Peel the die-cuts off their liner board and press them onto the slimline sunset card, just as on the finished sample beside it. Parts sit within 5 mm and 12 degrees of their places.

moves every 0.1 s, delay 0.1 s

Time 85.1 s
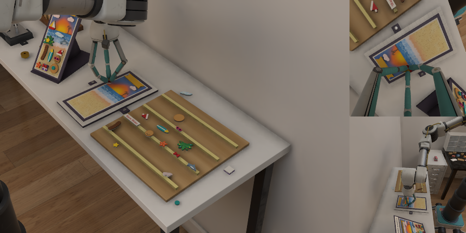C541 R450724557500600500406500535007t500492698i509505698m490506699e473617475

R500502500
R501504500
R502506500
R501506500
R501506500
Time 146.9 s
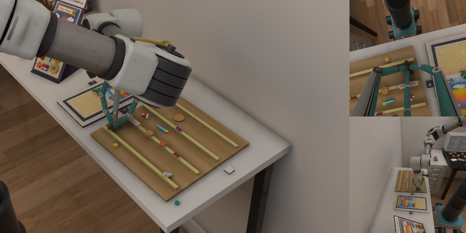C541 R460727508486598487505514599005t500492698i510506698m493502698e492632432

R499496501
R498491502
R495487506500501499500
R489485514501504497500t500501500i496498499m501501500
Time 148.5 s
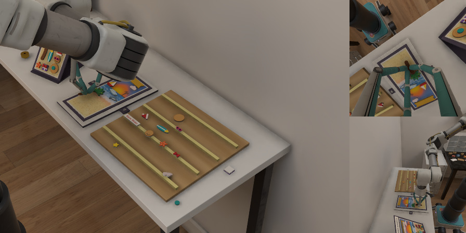C541 R435724542500600499539501592005t500493698i510506699m494502698e471638459

hold
R499502500500501500500
R500504500500502500500
R501506499500503500500
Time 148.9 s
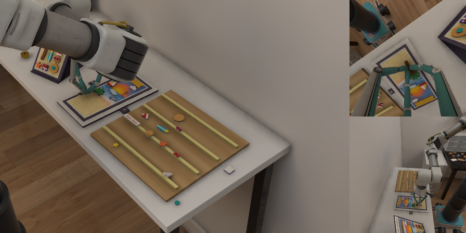C541 R435725542500600500540500592005t500493698i510506699m494502698e471638459

R501506499
R500506499500502500500
R500506500
R499505500
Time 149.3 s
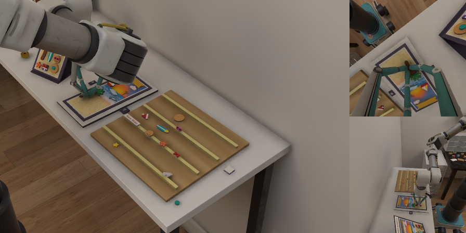C541 R435727542500600500543500590005t500493698i510506699m494502698e470639459

hold
Rt500498500i498498499m500502500
Rt500494501i501500500m496504501
Rt500492501i504502500m493505501
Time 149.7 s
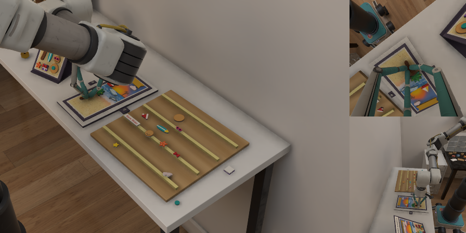C541 R435728542500600500543500590007t500490698i510506698m493504698e470640459

Ri504503501
Ri503502501m496502501
hold
R499497500
R499494500
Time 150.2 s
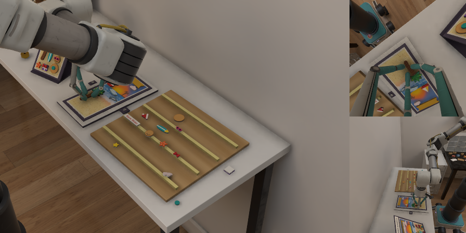C541 R435728542500600500543500590019t500484699i514508700m486508700e470640459

R499491500
R499489500
hold
hold
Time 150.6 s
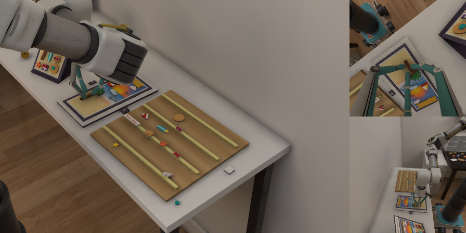C541 R435725542500600500543500590019t500484699i514508700m486508700e471639459

R499498500
hold
hold
R499499505503500496500t500496500i503501500m497502500
R500500510506500492500e498498504
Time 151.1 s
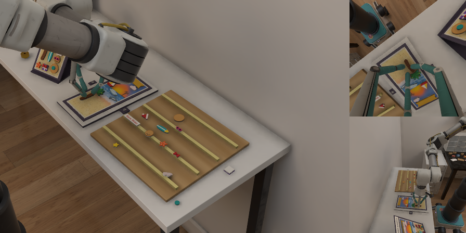C541 R435725542500600500543500590019t500484699i514508700m486508700e471639459

R500500513507500490500t500497500
R501500513507500490500i501501500
R500502509505500493500
R500504505
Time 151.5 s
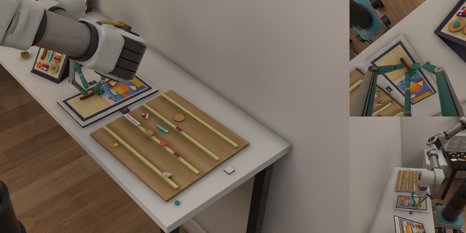C541 R437725546510599507542490590026t500481699i517509700m483510700e470638460

R499505501502500498500
R499504500
R499503500
hold
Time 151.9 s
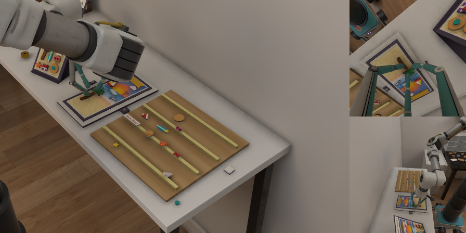C541 R437726547513599509542487590026t500481699i517510700m483510700e469639460

hold
R499500500
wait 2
R499500500
R499501500
hold
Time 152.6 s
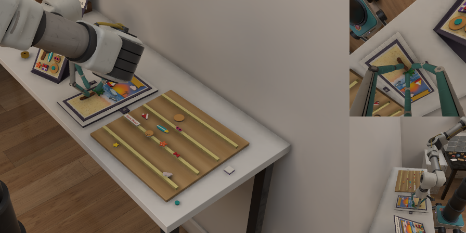C541 R437727547512599509542486590026t500481699i517510700m483510700e469639460

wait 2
R499498501t500499501
R499496500
R500495495
R501496490
R501499490
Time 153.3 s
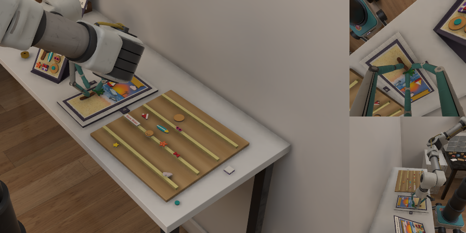C541 R437726546513599509542486590026t500480700i517510700m483510700e470639459

R500503494
R499504498
R499504500
R498502501
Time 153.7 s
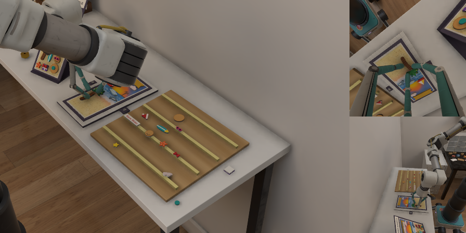C541 R438727544513599509542486590026t500480700i517510700m483510700e471640457

R498501502
R498500503
R498499503
hold
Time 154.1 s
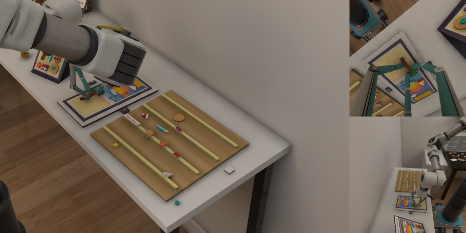C541 R438728544513599509542486590027t500480700i517510700m483510700e470640458

R499498501t500501499
R499494499
R499489497499500500500
R498489495497500504500
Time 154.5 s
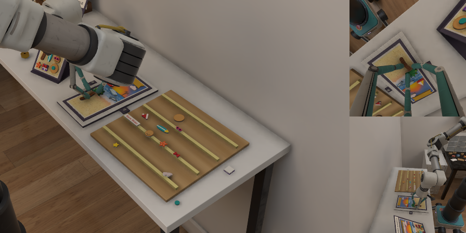C541 R437727544513599509542486590026t500481699i517510700m483510700e470640458

R496493495494500508500
R496497495492500510500e504494503
R496499496492500510500
R496499497
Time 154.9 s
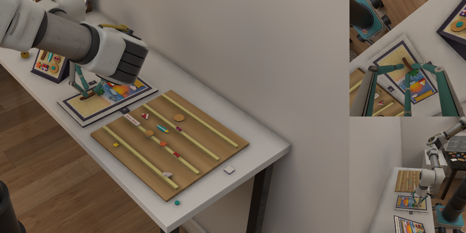C541 R436725542505600503542495590026t500481699i517510700m483510700e472638459

hold
hold
hold
hold
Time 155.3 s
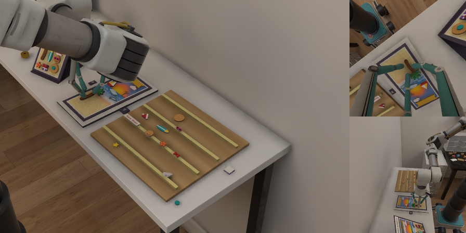C541 R435725542500600500542500591026t500481699i517510700m483510700e472638459

R505495497500501500500t500501501i499499500m501499500
R513491491500502500500t500503499i494497498m506497498
R529490481500504500500t500501500i499499500m501499500
R543491472500506500500
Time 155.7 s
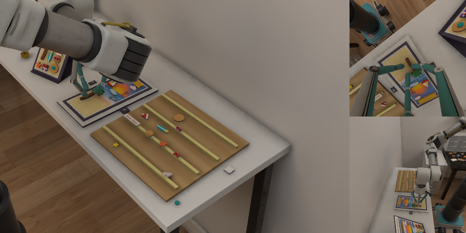C541 R439723539500600500544500590019t500483699i513508699m487508699e475638456

R554494466500508500500e534492458
R560495462500509500500
R562497461500509500500
R562498460500509500500
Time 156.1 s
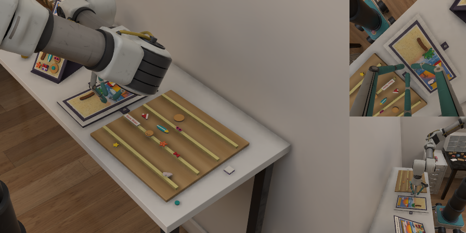C541 R457721528500600500552500585023t500482699i515509700m485509700e485635441

R562499460500509500500
R561500460499509499500e522488454
R560501461499509499500e520487457
R558501463500509499500
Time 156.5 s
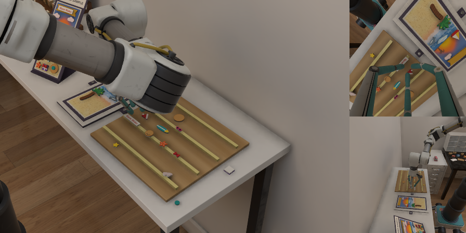C541 R478722515500600500560500580023t500482699i515509700m485509700e493632426

R547502470500507500500
R533503478500505500500
R518502488
hold
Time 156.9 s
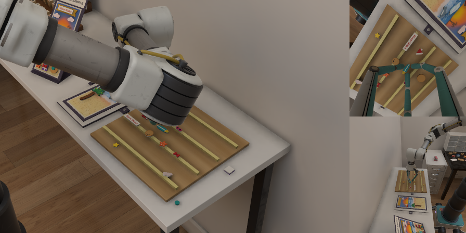C541 R490723507500600500566500576023t500482699i515509700m485509700e496630418

hold
hold
hold
R500503500500501500500
R501507500500502500500
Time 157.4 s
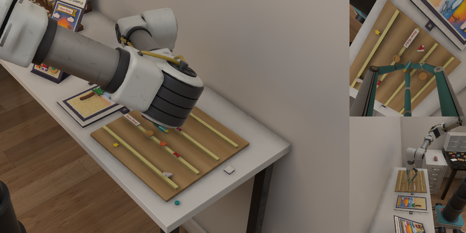C541 R491723506500600500566500575023t500482699i515509700m485509700e496630417

R502510500
R502511500500502500500
R501511500500502500500
R500510500
